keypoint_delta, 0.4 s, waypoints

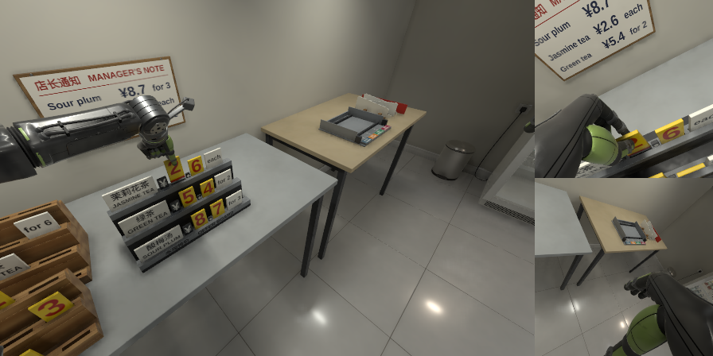R 391 135 247, 0 100 0, 15 0 99, 96, tips 15 -12 123, 21 106 124, 4 106 125, -13 107 122, -28 104 102. L -291 365 566, 14 98 16, 72 1 -69, 0, tips 15 -39 124, 16 -55 125, 7 -44 64, -10 -41 58, -21 -40 53. Base. Head 9 37. Camera 611, 0 61 79, 100 0 0

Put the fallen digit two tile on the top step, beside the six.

R500500500501500500501500500t500500500 L501515500499499500499499500t500492497i501508497m500500501r500500500l500500500
